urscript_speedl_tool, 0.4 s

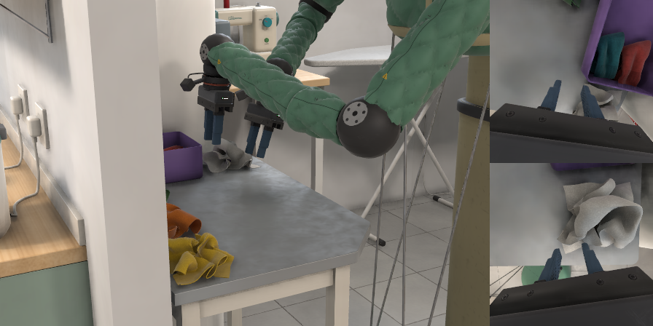R 19 519 1784, -28 94 -20, -59 0 81, 40. L -87 448 1665, -10 99 -5, -44 0 90, 39. Base. Camera 560, 0 30 96, 100 2 0

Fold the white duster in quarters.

speedl(in_tool([-0.002, -0.002, 0.049, 0.00, 0.00, 0.00]), a=5) # right
rq_move(163) # right
speedl(in_tool([0.000, 0.000, 0.000, 0.00, 0.00, 0.00]), a=5) # left
rq_move(165) # left
set_base([0.000, 0.000, 0.000])
